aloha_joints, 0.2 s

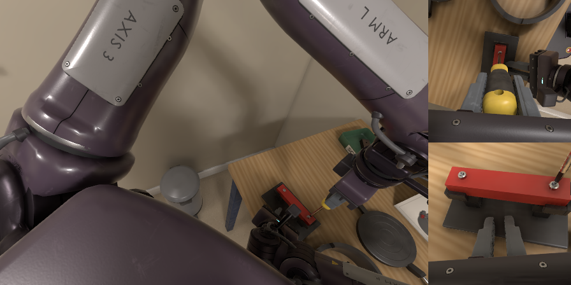R joints 57 24 -117 114 9 -92 -71, 385 -12 884, 73 -7 -68, -10 -100 0, 13. L joints 130 -5 -119 99 -51 34 -91, 403 -76 1084, 1 0 -100, -96 28 -1, 32. Torso joints 806. Base. Camera 112 43 1508, 48 36 -81, 60 -80 0
[2.277, -0.085, -2.084, 1.734, -0.884, 0.592, -1.580, 0.29, 0.999, 0.412, -2.035, 1.992, 0.162, -1.610, -1.240, 0.12, 0.806, 0.000, 0.000, 0.000]

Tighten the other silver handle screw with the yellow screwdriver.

[2.207, -0.066, -2.019, 1.704, -1.002, 0.554, -1.166, 0.00, 0.983, 0.420, -2.027, 1.979, 0.161, -1.590, -1.248, 0.12, 0.806, 0.000, 0.000, 0.000]
